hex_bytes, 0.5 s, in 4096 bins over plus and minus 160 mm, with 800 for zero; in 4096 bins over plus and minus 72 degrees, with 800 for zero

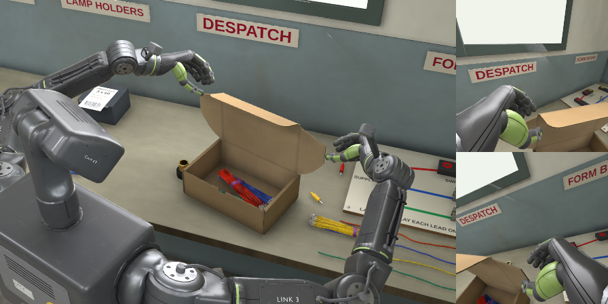R 250 903 1073, -69 54 48, 55 -3 83, 30, tips 15 24 124, 21 69 125, 4 69 125, -13 70 121, -28 72 110. L -63 833 1249, 65 74 -17, -50 25 -83, 30, tips 15 -25 124, 21 -70 125, 4 -69 125, -12 -70 122, -28 -72 109. Base. Camera 1114, 0 64 76, 100 0 0

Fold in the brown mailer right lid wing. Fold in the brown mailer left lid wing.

8047FF803800800800AFE80080080080080080080080080080080080080080080037875484970798978DB14800800800800800800800800800800800800800800800800800800
